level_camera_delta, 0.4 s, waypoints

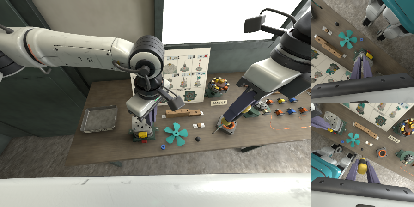R 224 271 163, 0 100 0, 90 0 43, 29. L -16 378 195, -1 100 0, -61 -1 -79, 8. Base. Head -1 54. Camera 1353, 0 81 59, 100 0 0

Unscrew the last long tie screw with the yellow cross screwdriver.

R500500500500500500472 L492502506500500506492 B500500500
